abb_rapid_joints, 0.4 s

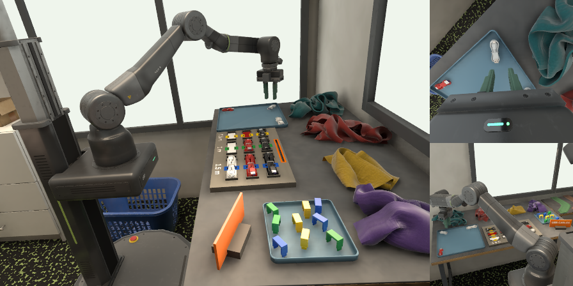R joints -40 67 34 0 79 -18, 656 413 74, 0 -1 -100, 85 -53 0, 30. Torso joints 422. Base. Camera 510 -841 433, -10 90 -41, 99 6 -11
MoveAbsJ [-40.0,67.1,33.9,-0.4,79.3,-18.0], vmax, fine, tool0;
g_MoveTo 29.7;
Set_torso [421.9];
Set_base [0.0,0.0,0.0];

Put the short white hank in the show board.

MoveAbsJ [-42.0,72.8,22.3,-0.1,85.0,-11.7], vmax, fine, tool0;
Set_base [-0.1,0.0,0.0];
